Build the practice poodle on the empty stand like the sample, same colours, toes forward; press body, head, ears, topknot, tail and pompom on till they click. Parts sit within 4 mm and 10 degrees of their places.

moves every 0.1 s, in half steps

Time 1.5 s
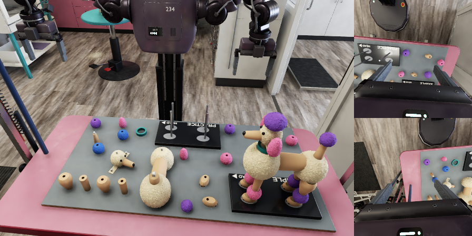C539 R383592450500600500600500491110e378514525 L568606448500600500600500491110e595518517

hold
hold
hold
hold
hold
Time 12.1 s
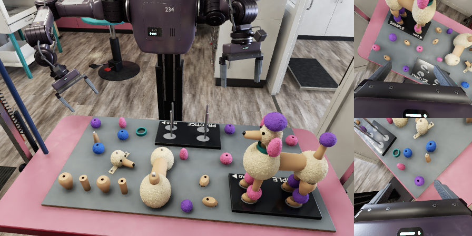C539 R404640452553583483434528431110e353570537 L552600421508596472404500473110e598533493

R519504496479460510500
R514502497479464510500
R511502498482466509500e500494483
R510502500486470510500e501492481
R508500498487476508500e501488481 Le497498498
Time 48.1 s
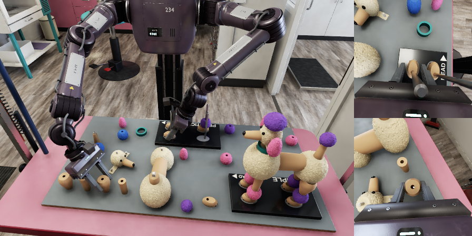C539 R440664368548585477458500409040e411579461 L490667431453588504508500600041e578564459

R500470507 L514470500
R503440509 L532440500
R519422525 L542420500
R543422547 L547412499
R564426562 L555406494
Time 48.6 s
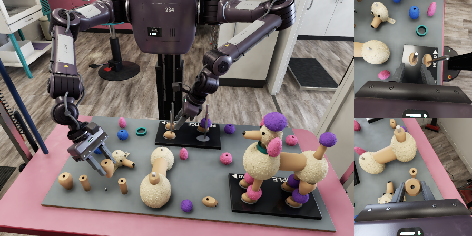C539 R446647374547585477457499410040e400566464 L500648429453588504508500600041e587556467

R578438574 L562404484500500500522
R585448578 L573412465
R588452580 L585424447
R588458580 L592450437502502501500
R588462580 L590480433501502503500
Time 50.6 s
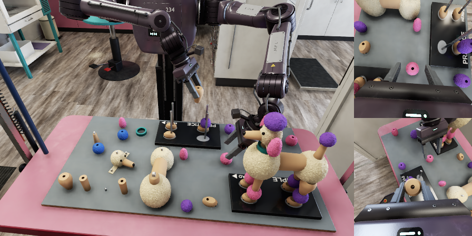C539 R520622440548585477458500409040e415547463 L544656399450587504509500600063e590562468

L501498503
R497500501
R497500498
hold
hold
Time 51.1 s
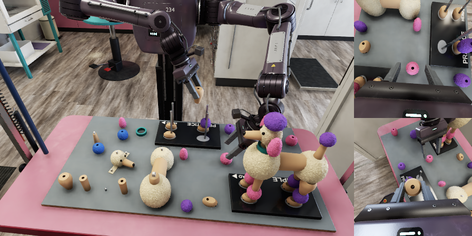C539 R520623439548585477458500409040e415547463 L545656399450587504509500600063e590562468

hold
R511500505
R523502506
R530502506
R531502504
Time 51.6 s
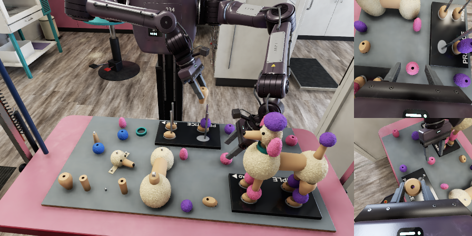C539 R526623440547585478458500409040e419548462 L545656399450587504509500600063e590562468

R528502505
R522502503
R512504504
R505506503
R501510503
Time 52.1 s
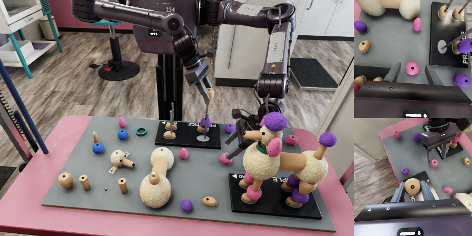C539 R531625440548585477458499409040e425549462 L545656399450587504509500600063e590562468

R498516503
R498524503
R499532502 L498502503
R499540502 L498520503
R498548503 L498540503
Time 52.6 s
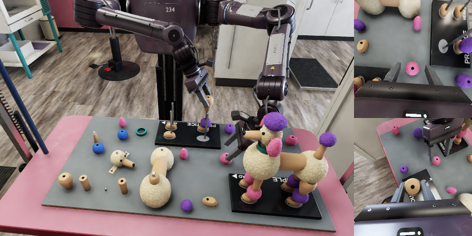C539 R531634440548585477458500409040e426553460 L544660400450586504509500600063e589563467

R498552503 L498550503
R496552502 L499548502
R496536502e509516497 L498536503
R498520503 L498520503
R498510503 L499506504
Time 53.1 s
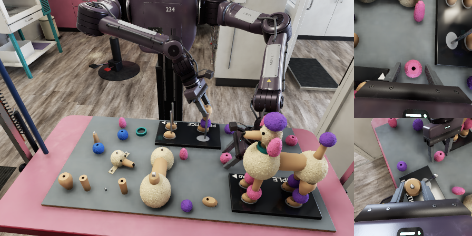C539 R531645440548585477458500409040e427559459 L544670399450587504509500600063e587569465

L499500504
hold
R499498502502500501513 L499498502500500500464
hold
hold
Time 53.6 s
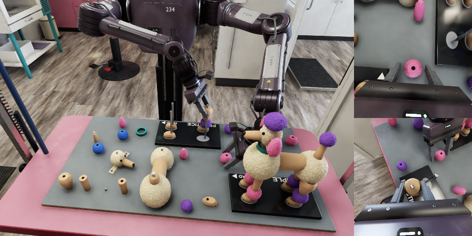C539 R531645440547585478458500409040e428559459 L544670399450586504509500600063e587569465

R498496503
hold
hold
hold
hold
R484474509 L498470503
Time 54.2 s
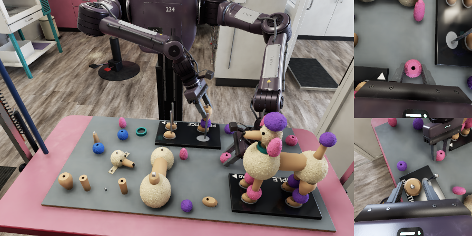C539 R530645440547585478458500409053e428559459 L544670400450586505509500600040e587569465

R465448512498502499491 L497440505
R437442493500502500500 L493416517
R416450466502502501500 L488402531500502500500
R402462444501504503500 L482394541500504500500
R400474433502504504500 L477396550503504499500
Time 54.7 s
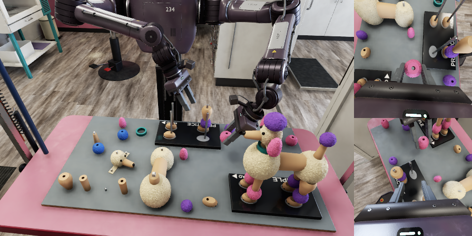C539 R510632432546586477455500411044e410551463 L542645406450587504511501599040e594558473

R401478429502504504500 L473400557503506499500
R399480428501506503500 L463406560502506501500
R400494431501506503500e452494523 L449416562502508501500
R400510431502506504500 L432432563500510500500
R400522431 L409462547500510500500
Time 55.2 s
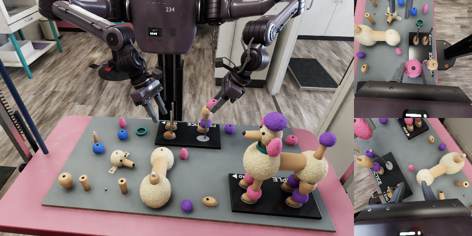C539 R482630412542588476451500413044e394550470 L528623422451587508517501598040e600551483

R400530431501504503500 L393492528502510501500
R401534429502506504500 L389518513502510501500e449490443
R403534430502506504500 L397528501500510500500
R401532432501506503500 L419526497499508502500
R402530434501504503500 L443518497
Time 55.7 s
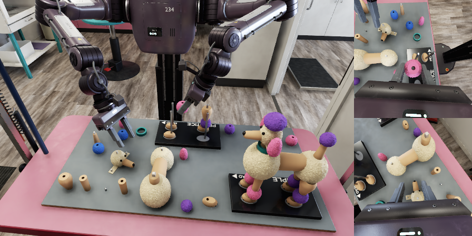C539 R454640391538589476447500415044e389555471 L501628424451586513526500597040e589549470

R402530434501504503500 L471508499
R406530432501506503500 L493502503
R407530433502506504500
R409528435501506503500
R426522449501504503500
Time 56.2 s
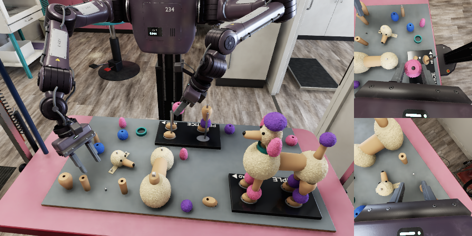C539 R428649373535590476443501418044e397562466 L499629423451586513526500597040e587550468

R446516465
R473506483499502502500
hold
hold
hold
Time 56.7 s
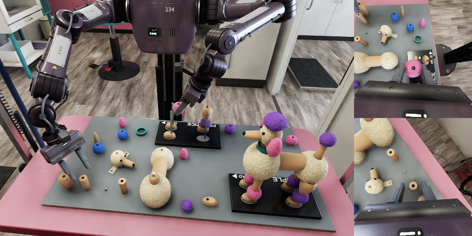C539 R423651369534591476443500418044e403566463 L499629424451586513526500597040e587550468

hold
hold
hold
R503498507 L500498500
hold
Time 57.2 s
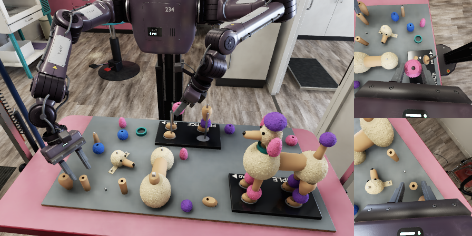C539 R423651369534591476442500418044e403566463 L499629423451586513526500597040e587550468

hold
L501500503
hold
L495500507
L487500515
L481502524
R498498506 L476504527
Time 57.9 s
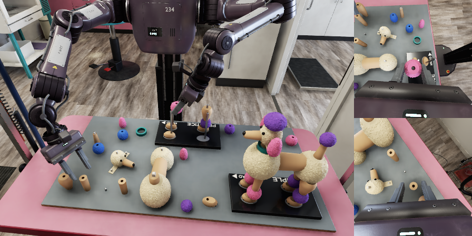C539 R423651369534591476442500418044e403566463 L497629426451586513526500597040e587550468

L477504526
L481504524
L486504517
L490504510
L495508507
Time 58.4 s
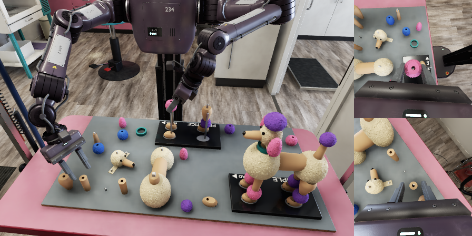C539 R423651369534591476442500418044e402566463 L492631430451586513526500597040e586551467

L499514504
L501520503
L501528503
L501540503
L501554503
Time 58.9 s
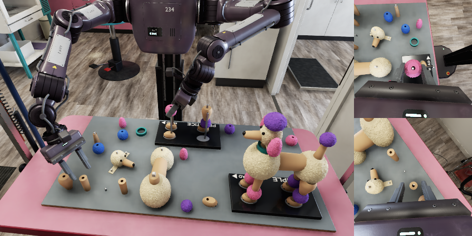C539 R423651369534591476442500418044e402566463 L492638431451586513526500597040e585555465

R499510504 L502560501
R499532504 L502562501
R499548504 L501564503e480522484
R501552506 L499564502e480526484
R498542506 L499550502e485526487
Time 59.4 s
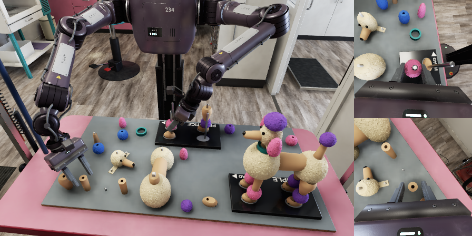C539 R423660369534591476442500418044e405573462 L492656431451586513526500597040e582562462

R500528507 L501532503
R501512506 L502516504
R500504507 L501504503
hold
hold
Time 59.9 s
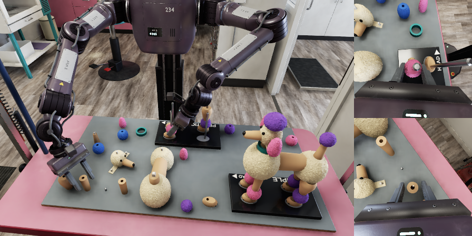C539 R423665369534591476442500418044e406576462 L492661431451586513526500597040e581564461

R499498504500500500465 L501498503500500500513
hold
hold
hold
hold
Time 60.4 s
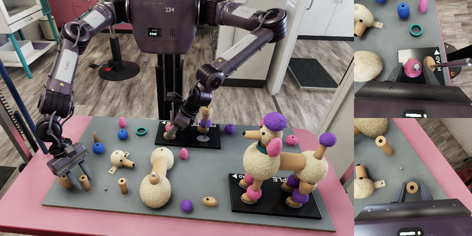C539 R423665369534591476442500418027e407576462 L492661431451586513526500597053e581564461

hold
hold
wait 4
R500496507
hold
R500496507
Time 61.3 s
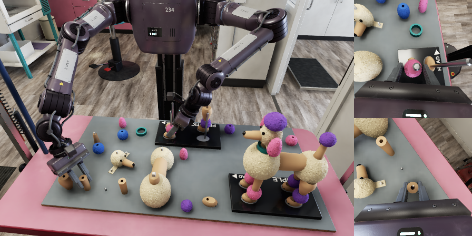C539 R423664369534591476443500418023e406576462 L492661431451586513526500597053e581564461

hold
hold
hold
R500470507 L514474497
R503444509 L529444493
R521432526 L540420491
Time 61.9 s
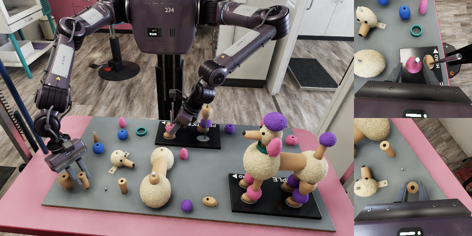C539 R423658369534591476442500418023e403571463 L495655429451586513526500597053e584561463

R543436547 L541410487500496500515
R562442565 L524400468501478498500
R577454578 L503406451501460498500
R582460581e470464523 L488446436499446497500
R583460580 L488490426499438497500
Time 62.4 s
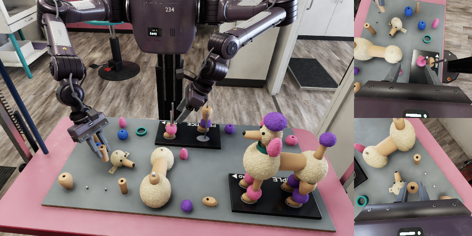C539 R441644387534591475442500418023e389557471 L500633418450587499498500600068e590554469

R582462579 L491516421500438500500
R583462580 L498528418500436500500e472518473
R585462581 L504534417498436499500e463514469
R584462583 L510538415499436497500
R582462581 L525542408501436498500
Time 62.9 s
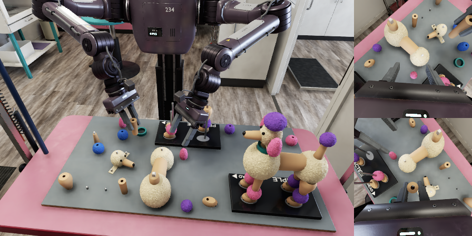C539 R464633408534591476442500418023e386550474 L500641395461588471440500580068e582558462

R581464580 L541548402500438500500
R582464579 L556552402498442499500
R579464576e539474486 L566552405499448497500
R563472563 L574550410499456497500
R542480544 L574548418498462499500
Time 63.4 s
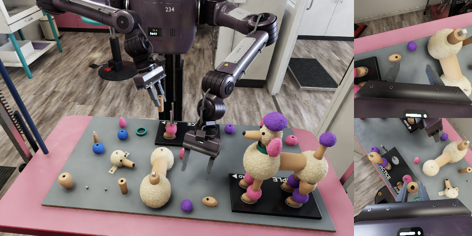C539 R486624428534591476442500418023e394544472 L516654368481588457408500540068e570567455

R521490522 L560540435498470499500
R504496508500500500500 L542528454498480499500
L520512478498490499500
hold
hold
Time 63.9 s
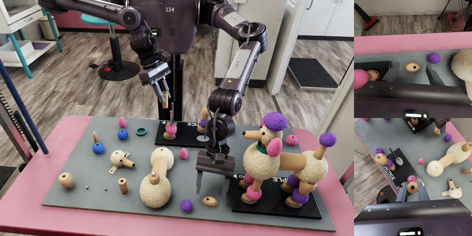C539 R488623431534591476442500418023e396543471 L525661356489588454403500524068e564573453

L502498504500500500500
hold
hold
hold
hold
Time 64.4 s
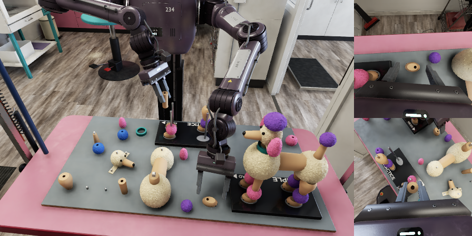C539 R489623431534591476442500418023e396543471 L526661356489588454403500524068e563573452

R499498502 L498496506
R498500499 L498496506
R497500501
hold
hold
hold
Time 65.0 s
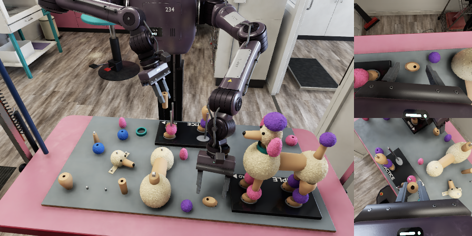C539 R488623431534591476442500418023e396544471 L525661357489588454403500524068e564573453

R512500501
R523502499
R526504498
R520506499
R512506501
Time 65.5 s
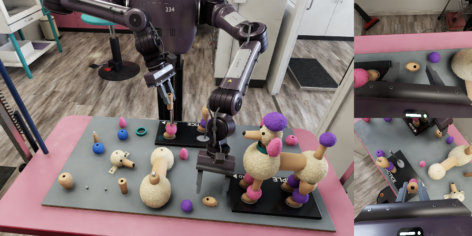C539 R493624430534591476442500418023e401544469 L525661356489588454403500524068e564573453

R503508502
R499510502
R498516503
R499524504
R499532504
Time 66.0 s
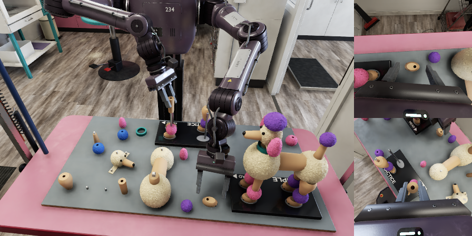C539 R494629430534591476442500418023e401546467 L525661357489588454403500524068e564573453

R499542502
R499550502 L499502504
R498554503 L499528502500498500500
R498550503e508524491 L500554500500496500500
R499536502 L499546502
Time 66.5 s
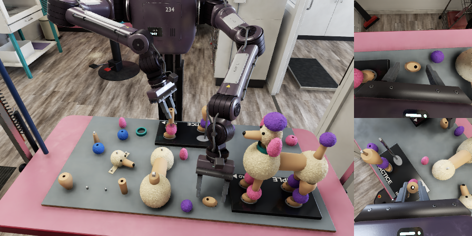C539 R494642430534591476442500418023e403553465 L525668356489588454403500522068e561577452

R499522502 L499522504
R498510503 L499506504
hold
hold
R499498502500500500512 L501496503500500500464
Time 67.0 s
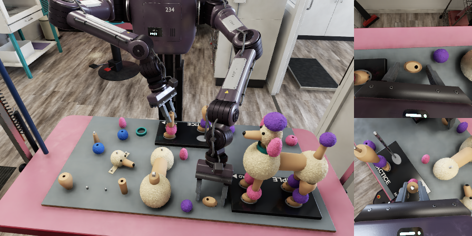C539 R494646430534591476442500418023e403555464 L525671356489588454402500522068e560579452

hold
hold
L498498503
hold
hold
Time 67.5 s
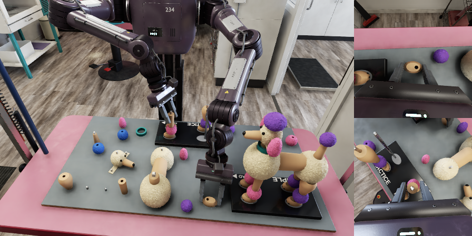C539 R494646430534591476442500418035e403555464 L526671356489588454402500522046e560579452

hold
hold
R488470511 L499468504
R471446514500502500527 L500440507501496498500
R433456498498508499500 L502430521503474499500
R398482478498512496500 L501440540506454499500
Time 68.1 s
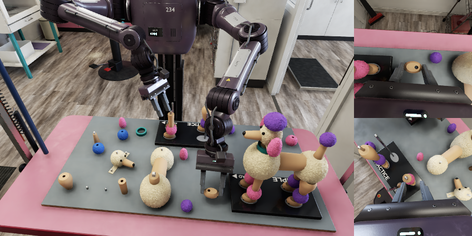C539 R484638430533591474439499421035e396551469 L526659359496589454400499509046e564573453

R381502461498516496500 L503454548508442498500
R379514450497518498500e428512548 L502470550510438500500e474486492
R383518444497518498500e439514546 L504476551509436501500e471490489
R388516440497518498500e450516541 L507476553509434501500e464496489
R391516436497518498500 L505474557509434504500e462494491
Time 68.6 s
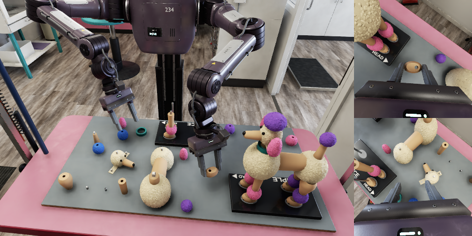C539 R451642414531589466427500432062e376555482 L527651373519592466413500451046e561569452

R395516430497520498500 L503474556508436506500e462482491
R400518423497520498500 L500476556508436506500e463472494
R403518418497518498500 L502476557508436506500e466468496
R409516413497518498500 L502476557505436506500e470460498
R413516411496518499500 L503474556504436508500e477458501
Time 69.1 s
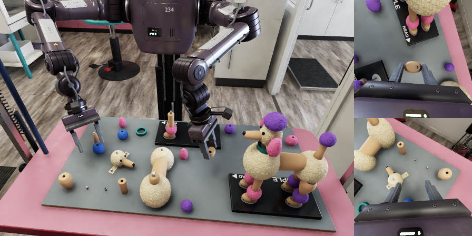C539 R423647391527587458416500446062e373559484 L527644387528595486457500410046e554560451

R420512405494518498500 L501472554503436509500e479454502
R427514408494518498500 L500474556503434509500e487460505
R443510424496514499500 L498472555502436508500e497466508
R462506447497510501500 L500474553502436508500e503466509
R481500475497506501500 L500474553502436508500e506464512
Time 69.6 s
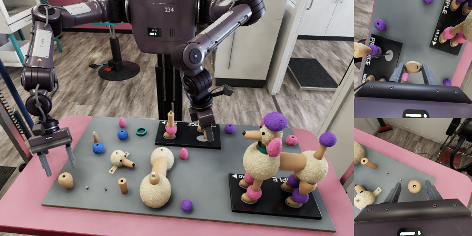C539 R406650370522585453409500458062e381565476 L526637402523597504518500402046e555548454

R496498495 L499476550500436507500e507464515
L499478548499436502500e498466513
L499480543501436498500e489470509
L498484538506436495500e477474506
L499486533508436491500e464478502
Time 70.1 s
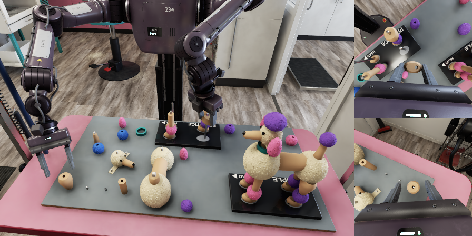C539 R406650370522585452409500458062e381565475 L526632413517597518572501430046e556537458

L500488532512438489500e461490497
L499492529517440490500e456500494
L499494526520440492500e450502492
L498492523520444492500e454510490
L499494519518456495500e467520487
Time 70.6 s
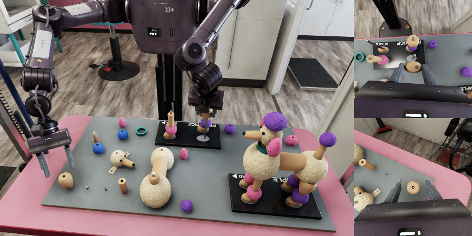C539 R406650370522585452409500458062e381565475 L525630420509590542598500479046e546535457

L499496516514468497500e480526486
L500498510507482500500e487518491
Le489510495
hold
hold
hold
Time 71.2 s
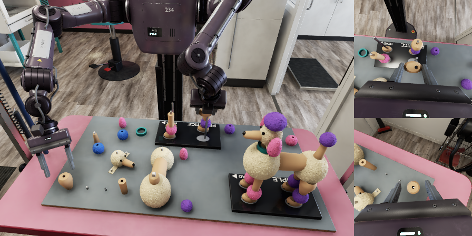C539 R406650370522585452409500458062e381565475 L525629421504588547600501491046e546538456

hold
R503498502 L504500505
L505502506
R503498502
hold
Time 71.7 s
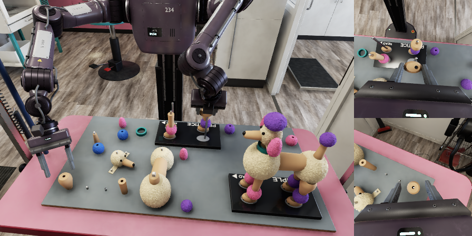C539 R407650370522585452409500458062e382565475 L525630421504588547600501491046e546538456

hold
hold
L504500519
L504502532e517488507
L507506532
L505506528500500500500
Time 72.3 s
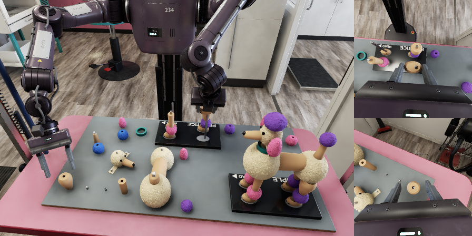C539 R407650370522585452409500458062e382565475 L526630426504588547600501490046e551536458

L504506519
L503508509
L502512504
L501516503
L501524503
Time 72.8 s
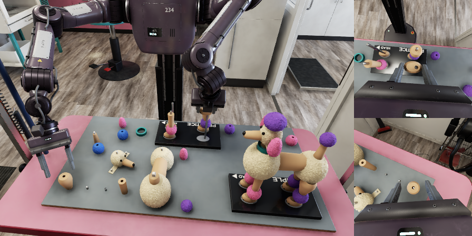C539 R407650370522585452409500458062e382565475 L526634428504588547600500490046e554537458

L502534504
L502554504
L501572503
L502578504
L502578504
